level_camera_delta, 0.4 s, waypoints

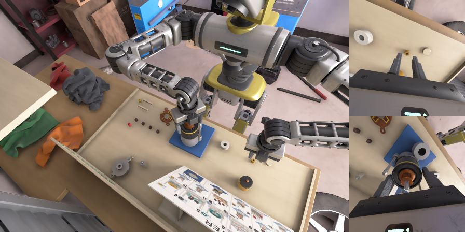R -8 601 344, 0 100 0, 91 0 42, 79. L 240 681 235, 0 100 0, 90 0 -43, 28. Base. Camera 1586, -9 83 54, 99 11 0

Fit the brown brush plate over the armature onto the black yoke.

R499477501500500500500 L500500500 B500500500
